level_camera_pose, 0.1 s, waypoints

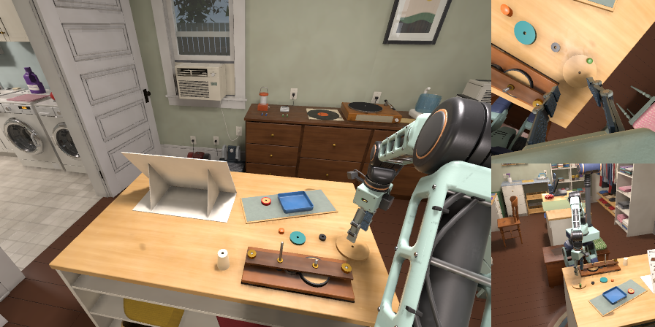R 367 569 518, -1 100 0, 78 0 62, 66. Base. Camera 684, 0 52 85, 100 0 0
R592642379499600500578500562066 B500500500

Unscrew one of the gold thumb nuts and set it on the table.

R590640376499600499598501519038
